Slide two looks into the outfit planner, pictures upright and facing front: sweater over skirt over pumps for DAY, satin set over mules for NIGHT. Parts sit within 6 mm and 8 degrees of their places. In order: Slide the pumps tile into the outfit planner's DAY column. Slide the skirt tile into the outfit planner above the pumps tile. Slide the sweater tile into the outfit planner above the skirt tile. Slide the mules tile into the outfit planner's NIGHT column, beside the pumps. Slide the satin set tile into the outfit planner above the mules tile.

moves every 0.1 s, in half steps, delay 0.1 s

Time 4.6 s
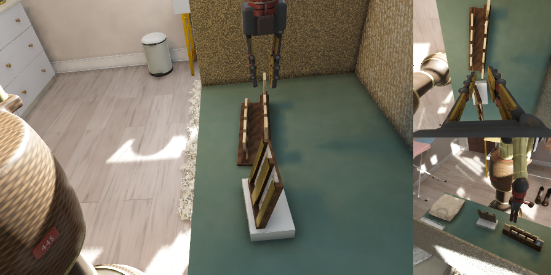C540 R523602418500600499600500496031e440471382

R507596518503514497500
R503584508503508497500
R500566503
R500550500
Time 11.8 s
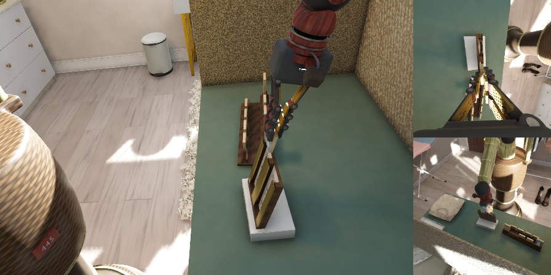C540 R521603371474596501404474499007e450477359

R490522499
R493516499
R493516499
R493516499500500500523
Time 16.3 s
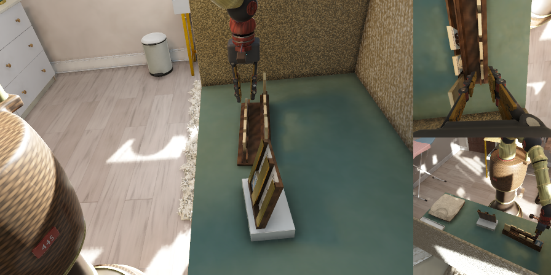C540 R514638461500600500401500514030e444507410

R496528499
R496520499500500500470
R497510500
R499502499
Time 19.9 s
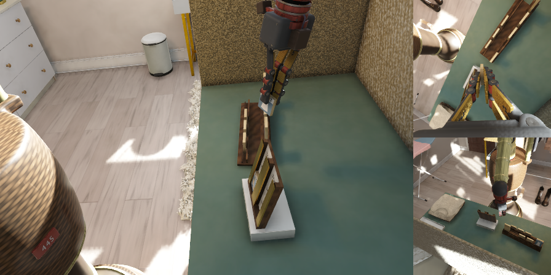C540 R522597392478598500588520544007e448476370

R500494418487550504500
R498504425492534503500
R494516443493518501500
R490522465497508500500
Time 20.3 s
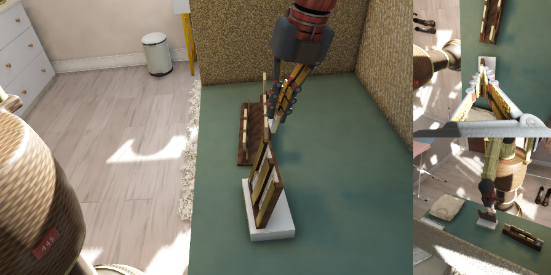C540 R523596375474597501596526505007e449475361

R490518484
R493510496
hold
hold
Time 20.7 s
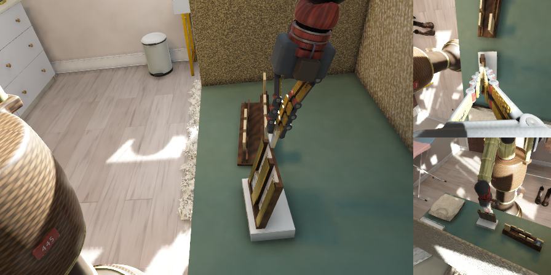C540 R522600371474597501597526502007e450476359

R497496497
R497496497
R497498497
R496508499499498501500
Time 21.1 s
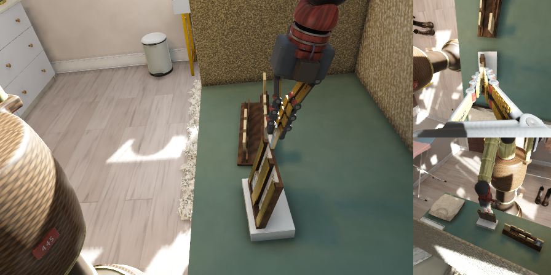C540 R522601370474597501597526502007e450477359

R491520497497498503500
R490526499
R490526499
R490522499
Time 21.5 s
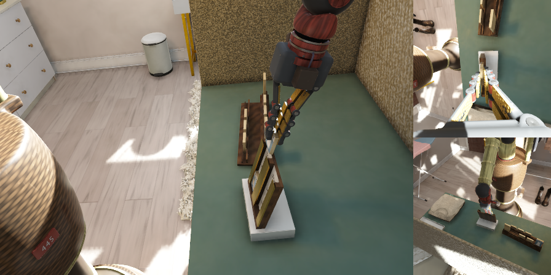C540 R521605370473596499596527502007e452479360

R490516499
R493514499
R493514499499500499523
R494508500
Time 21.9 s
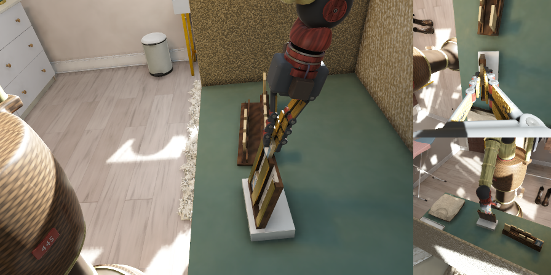C540 R519610370473596499596527502007e452481360

R497502500
hold
hold
hold
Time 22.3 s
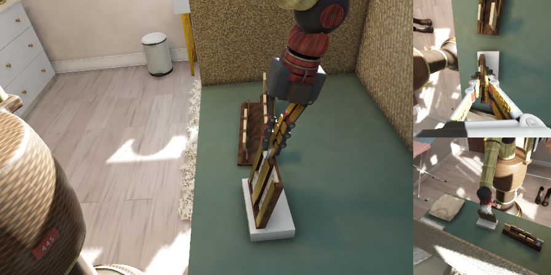C540 R519612370473596498596527502012e453482360

hold
hold
hold
R499484499
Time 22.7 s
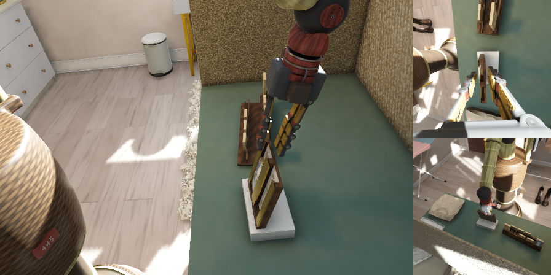C540 R519611370473596498596527502030e453482360

R503474503
R509464523
R510466547501500499500
R510474575500502494500
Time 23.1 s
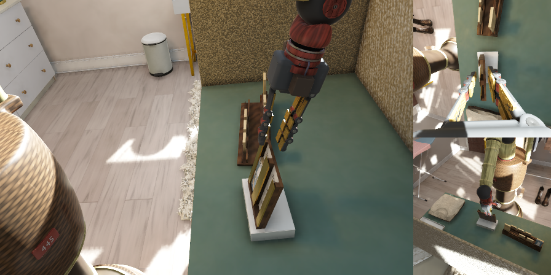C540 R520607372473596499596527502030e452480361

R508486595499506493500
R508494606499506490500
R508500606500506489500
R506506605501506487500
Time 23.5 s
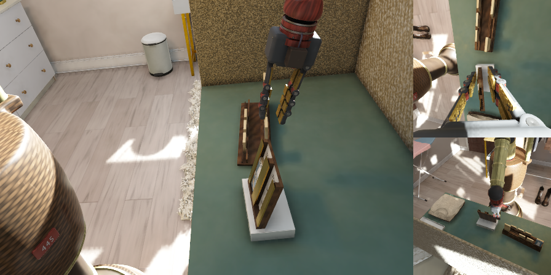C540 R523604391478598498598522499030e451480371

R505510603501508487500
R503514602500508486500
R503518602500508486500
R505522603501508487500
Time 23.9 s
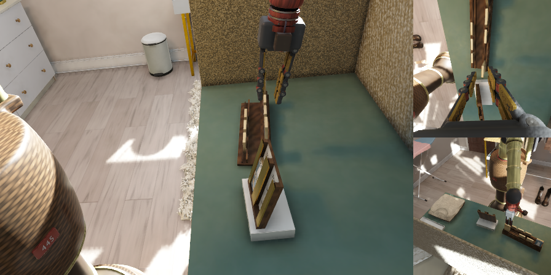C540 R525607414487599498599513494030e449484382

R505528600501506487500
R503534596501506487500
R502540592503506489500
R502544578503504491500
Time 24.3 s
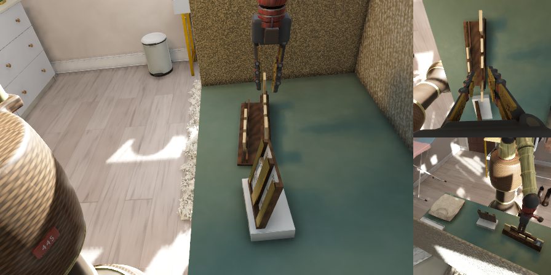C540 R527614436495600498599504489030e448491394

R502544561501504493500
R500542540501502496500
R499534521
R499522507
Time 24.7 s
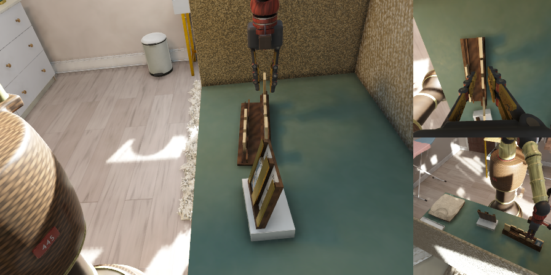C540 R528624450500600498599500486030e449502403

R497510500
R496502499501500499500
hold
hold
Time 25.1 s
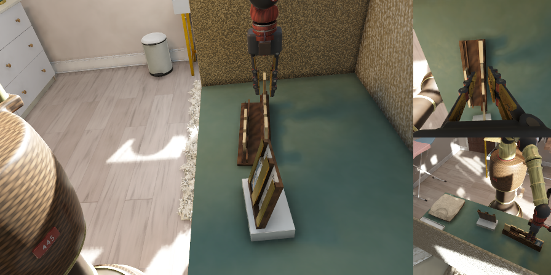C540 R528628451500600499599500486030e449505404

R499496499
R499498499
R499506499
R497516500
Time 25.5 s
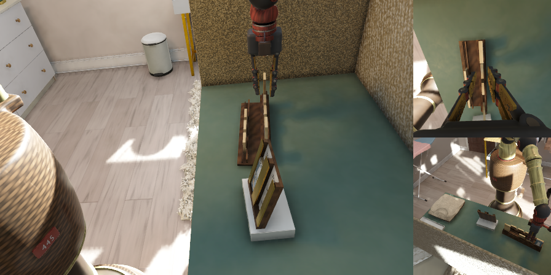C540 R528628451500600499599500486030e449505404

R497524500
R497526500
R497524497
R497518497500502500470
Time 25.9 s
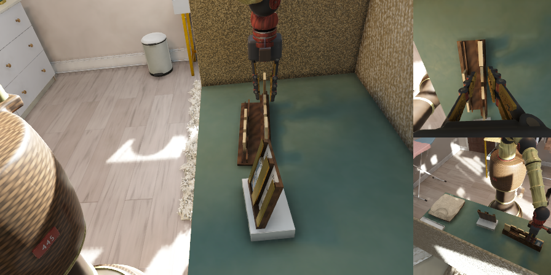C540 R528634452500600499599500486030e450509404

R497510497
R496504499
hold
hold
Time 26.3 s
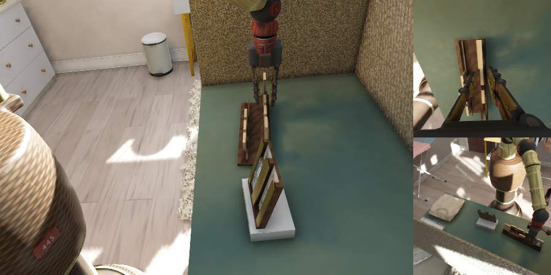C540 R528637452500600499599500485030e451512404

hold
hold
hold
hold
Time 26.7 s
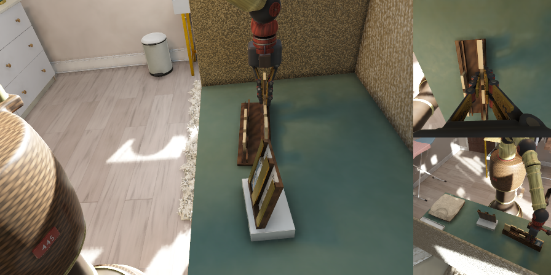C540 R528637452500600499599500485008e451512405

R499488499
R499480499
R496466499
R496454496
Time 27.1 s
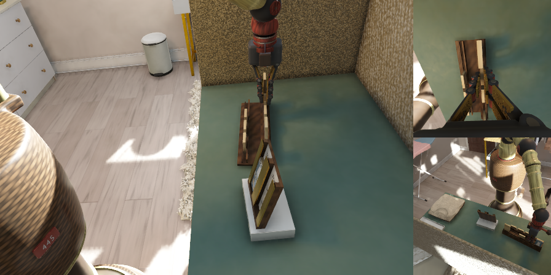C540 R528636452500600499599500485007e451511404

R496438490
R496428476500498500500
R495422451500496503500
R494426426499496507500
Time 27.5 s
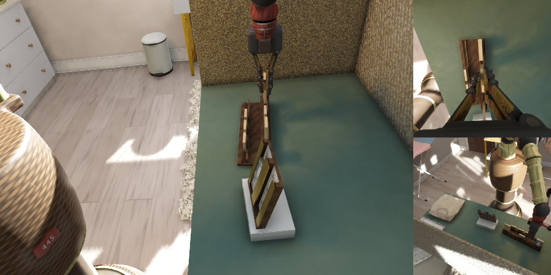C540 R528624449501600499599499486007e449501402

R494434410500496511500
R494442401499494513500
R494448395499492513500
R491454393500492514500
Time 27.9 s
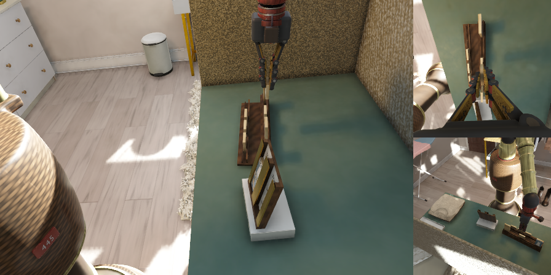C540 R527610432495600500599505490007e448488391

R491458390500492514500
R492464388499492516500
R491468387497492514500
R489472388499492513500
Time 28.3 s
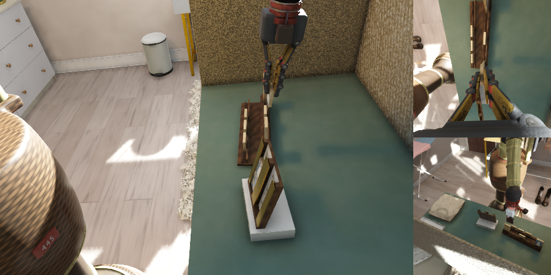C540 R526602409485599500599515495007e449481379

R488476387500492511500
R488482390500494511500
R488490401499496510500
R488498418499496507500
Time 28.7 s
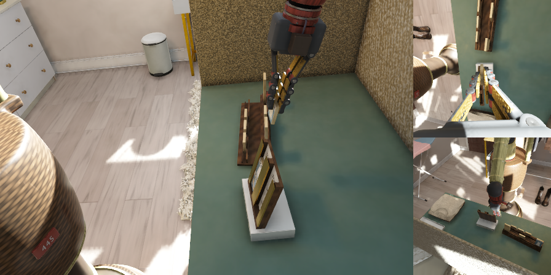C540 R524597385477597499597523501007e450477367

R487508439
R487514459
R491512477
R494508492
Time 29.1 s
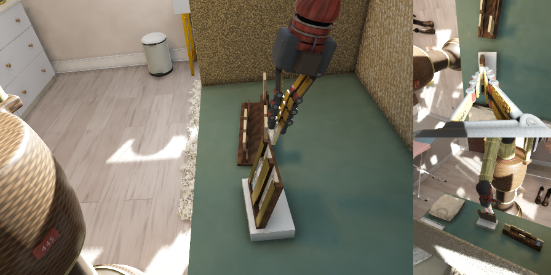C540 R522599371474596499596526502007e450477360

hold
R496498499
hold
hold
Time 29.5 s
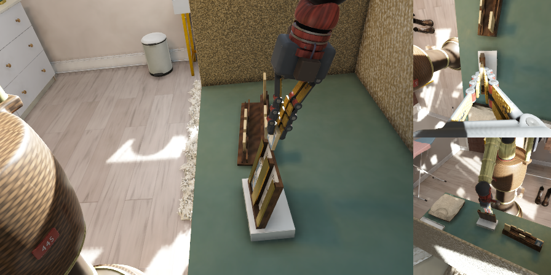C540 R522601370474596498596527502007e451477360

R494506500
R490518501503502500500
R489526500
R490526499
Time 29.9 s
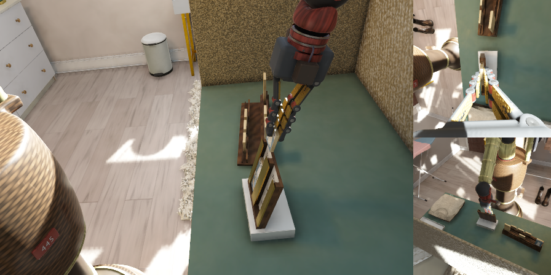C540 R521603371473596499596527502007e451478360

R492522500
R493518499
R493514499
R493514499500500500523
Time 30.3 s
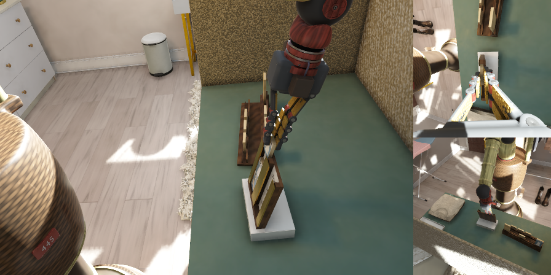C540 R520609371473596500596527502007e452480360

R494508500
R496504499
hold
hold
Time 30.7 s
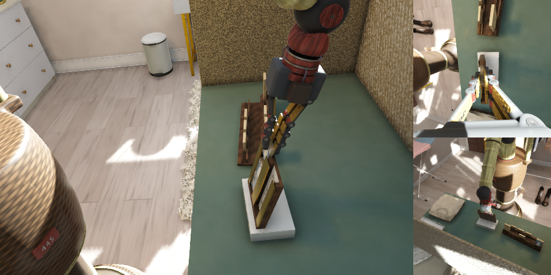C540 R519611371473596500596527502010e452481360

hold
hold
hold
hold
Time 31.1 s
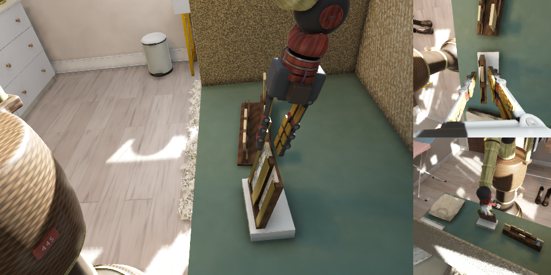C540 R519611370473596500596527502030e452481360

R500484500
R503472503
R502458518500500497500
R496454538499502496500
R486458568499504493500
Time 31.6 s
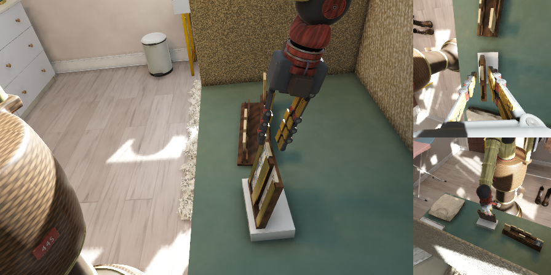C540 R520607372474597500596526502030e451479361

R475474591499506490500
R468498606500508486500
R467518610498510484500
R467544605498510484500
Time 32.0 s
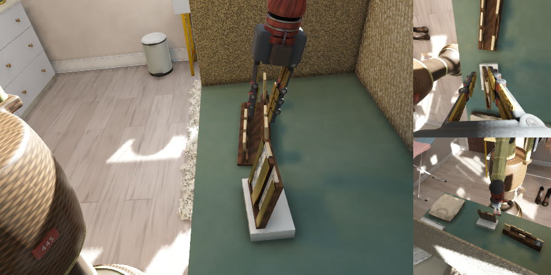C540 R516602390481598499598519497030e445473370

R469564594500510483500
R474582572501508484500
R479588555501508484500
R486584534501506487500
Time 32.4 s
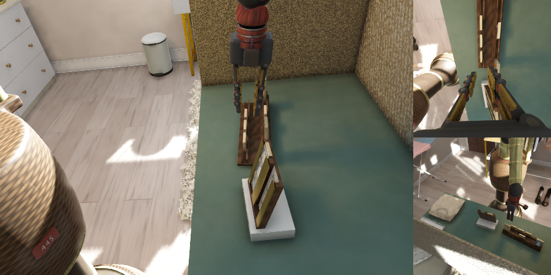C540 R510615411493600498599507490030e442476381

R490574518503504491500
R493560507
R496544501501502499500
R497526500
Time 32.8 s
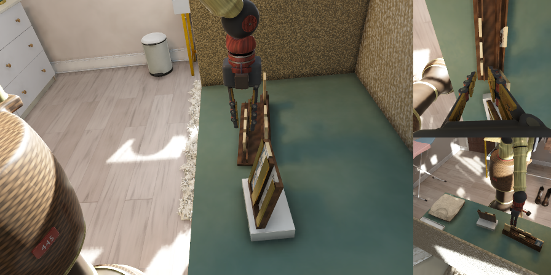C540 R508632416498600499599502487030e444485387

R496514499
hold
hold
hold
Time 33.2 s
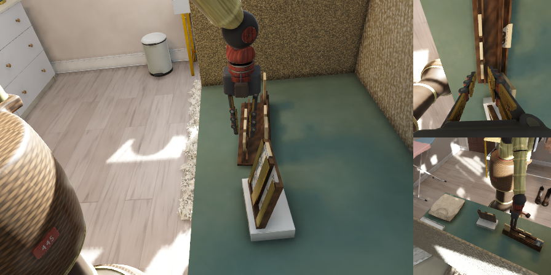C540 R508637416498600499599502486030e445488387

R499496499
R499498499
R499508499500500497500
R499516499500500494500
R496522499
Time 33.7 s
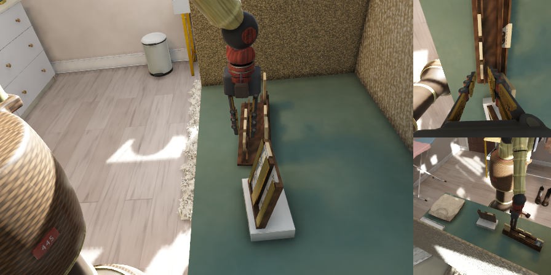C540 R508637416499600499599501486030e445488388

R497522500
R497522500
R497520497500500500470
R497512497
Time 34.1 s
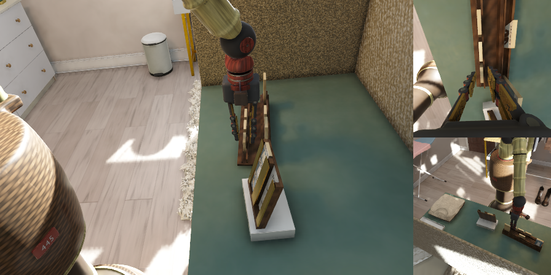C540 R508643416501600499599499486030e446492388

R499504499
R497498500
hold
hold
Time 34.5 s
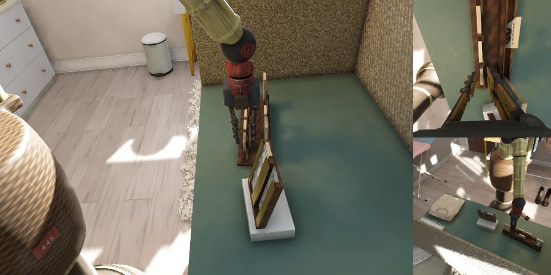C540 R508645416501600499599499486023e447493389

hold
hold
hold
R499490499
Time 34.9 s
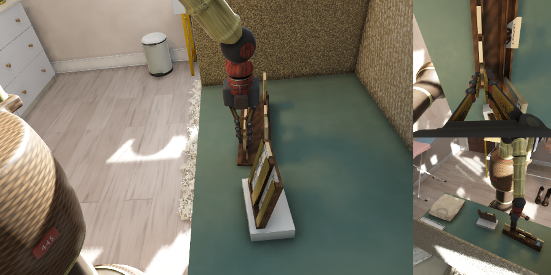C540 R508645416501600499599499486008e447493389

R499480499
R499466499
R497454497
R497436497
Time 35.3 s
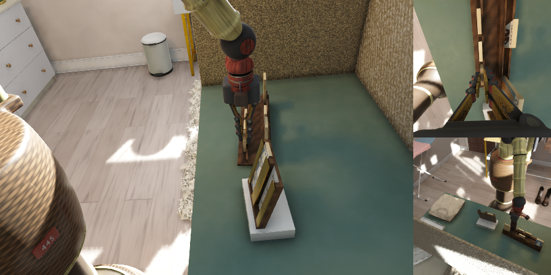C540 R508642416501600499599499486007e446491388

R499422493
R503406483500498503500
R507400470500496508500
R512398453500494511500
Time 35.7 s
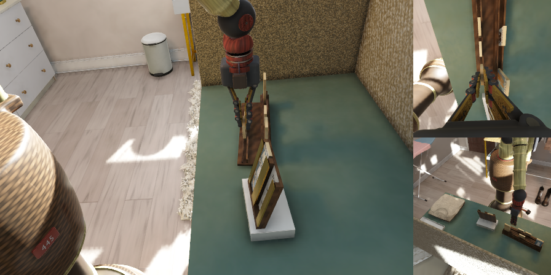C540 R508627415501600499599499487007e441480385

R515404439499494513500
R519412426500494514500
R521422416500492514500
R524432408500492514500
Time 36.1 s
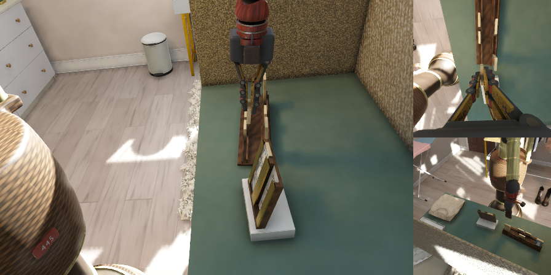C540 R512607403492600500599508491007e440470376

R525442404499492513500
R525454398499492513500
R523464394500492514500
R522478392501494513500
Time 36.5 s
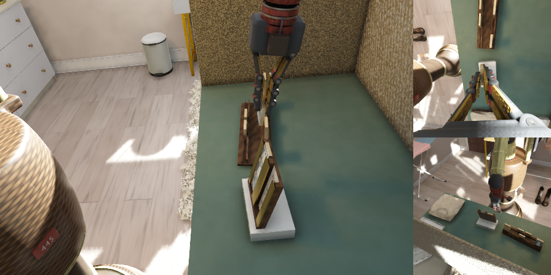C540 R518595383483599500598517497007e442468365

R521490394500494511500
R514508407499496507500
R508522426499498504500
R498530453499498501500
